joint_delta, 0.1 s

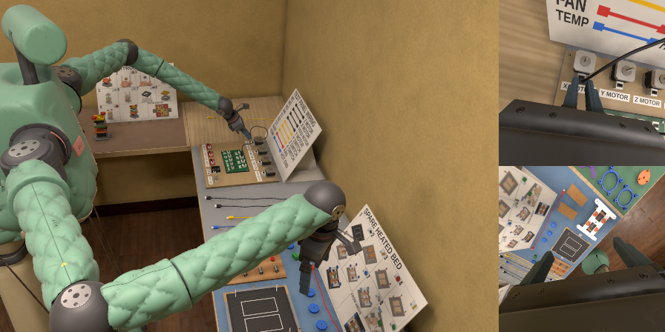R joints 98 75 -90 97 -87 97 -117, 729 -594 434, 0 0 -100, -65 -76 0, 110. L joints 73 72 -104 87 64 -27 33, 816 648 67, 58 -1 -81, -1 -100 0, 14. Torso joints 812. Base. Camera 424 -1307 1246, 17 81 -56, 98 -19 2

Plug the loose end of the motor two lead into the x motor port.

L499493500490507502494486 B500500500
